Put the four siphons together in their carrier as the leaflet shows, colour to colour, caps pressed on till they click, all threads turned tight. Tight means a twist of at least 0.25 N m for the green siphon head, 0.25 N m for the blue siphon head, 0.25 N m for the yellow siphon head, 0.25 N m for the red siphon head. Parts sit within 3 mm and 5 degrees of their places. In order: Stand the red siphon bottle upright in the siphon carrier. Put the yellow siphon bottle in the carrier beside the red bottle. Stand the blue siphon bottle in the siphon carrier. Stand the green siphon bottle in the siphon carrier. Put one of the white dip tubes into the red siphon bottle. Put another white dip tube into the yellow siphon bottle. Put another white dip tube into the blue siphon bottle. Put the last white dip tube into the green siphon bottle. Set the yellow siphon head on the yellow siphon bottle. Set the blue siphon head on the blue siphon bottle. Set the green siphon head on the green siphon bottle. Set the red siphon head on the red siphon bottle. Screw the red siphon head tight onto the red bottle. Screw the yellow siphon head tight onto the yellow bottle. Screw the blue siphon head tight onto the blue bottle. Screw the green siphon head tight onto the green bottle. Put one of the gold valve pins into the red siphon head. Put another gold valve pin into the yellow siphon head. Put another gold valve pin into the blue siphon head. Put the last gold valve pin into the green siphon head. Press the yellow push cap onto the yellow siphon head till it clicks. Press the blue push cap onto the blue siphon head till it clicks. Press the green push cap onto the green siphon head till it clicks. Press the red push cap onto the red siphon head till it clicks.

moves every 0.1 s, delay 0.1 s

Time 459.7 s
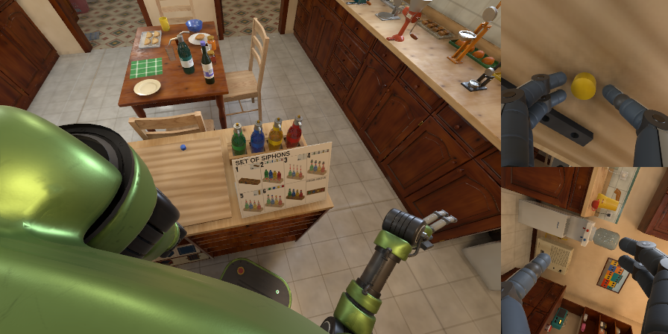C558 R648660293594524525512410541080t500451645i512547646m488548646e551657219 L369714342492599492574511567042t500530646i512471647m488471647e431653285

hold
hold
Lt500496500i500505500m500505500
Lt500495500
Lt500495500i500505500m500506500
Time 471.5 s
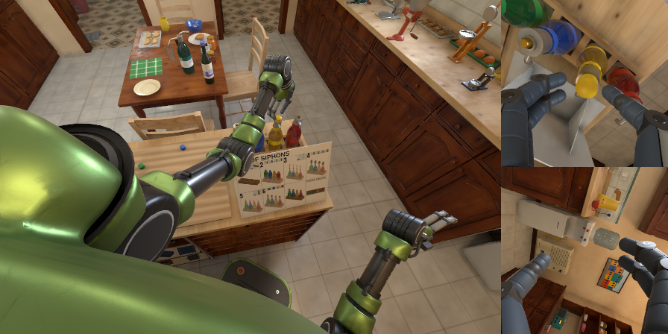C558 R648660292594524525512409541080t500451645i512547646m488548646e550657218 L525652417490599492575512565041t500529645i512471646m488471647e483622335

L437500520500493500500
L432514520500492500500
L431522518500492500500
L431528515500492500500
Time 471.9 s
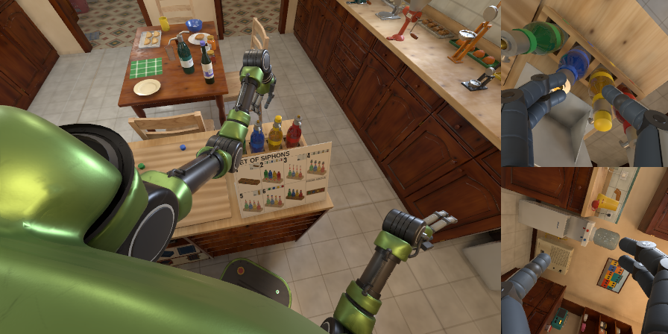C558 R648660292594524525512409541080t500451645i512547646m488548646e550657218 L506652424491599491570512571041t500529645i512471646m488471647e475623338

L432530513500492500500
L432531511501492500500
L432532508501492500500
L432532506501492500500
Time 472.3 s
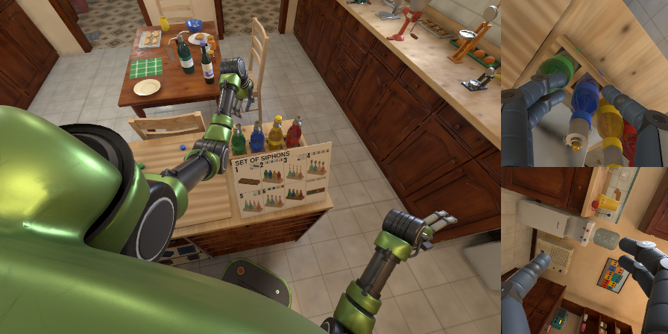C558 R648660292594524525512409541080t500451645i512547646m488548646e550657218 L484662429493599491563512577041t500529645i512471646m488471647e465626338

L432532504500492500500
L432532502500492500500
L432532499500492500500
L432532497501492500500
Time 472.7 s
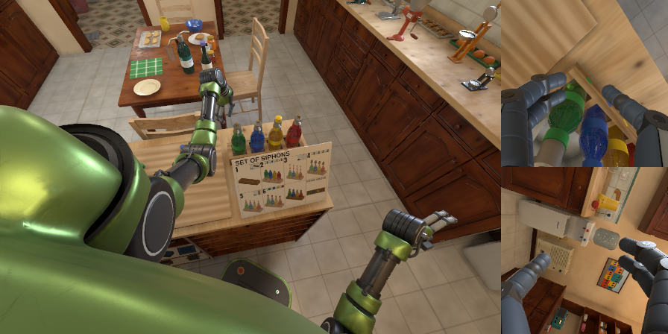C558 R648660292594524525512409541080t500451645i512547646m488548646e551657218 L462673430494599490556512582041t500529645i512471646m488471647e455629336

L432532494501492500500
L432531492501492501500
L433531490500492501500
L433532488500492500500
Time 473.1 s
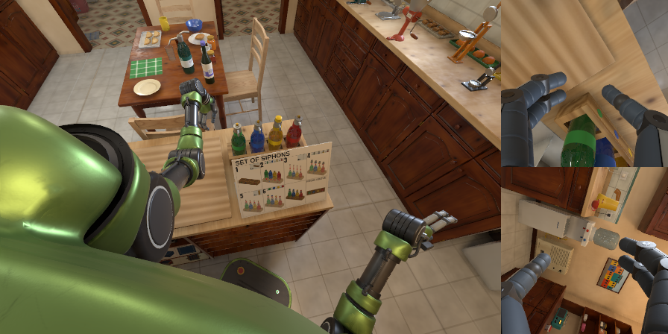C558 R648660292594524525512409541080t500451645i512547646m488548646e551657218 L440683429495599490548511587041t500529645i512471646m488471647e446631333

L433532486500493500500
L434532484501493500500
L435531482501493501500
L440530481501493501500
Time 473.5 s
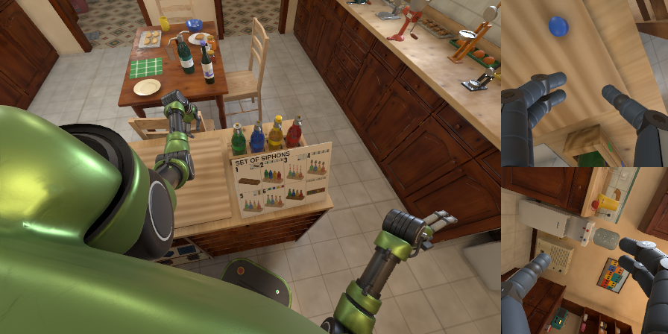C558 R648660293594524525512409541080t500451645i512547646m488548646e551657218 L419694425496599489541511590041t500529645i512471646m488471647e437632331

L447529482500493500500
L462528486500495500500
L476526491
L489518494
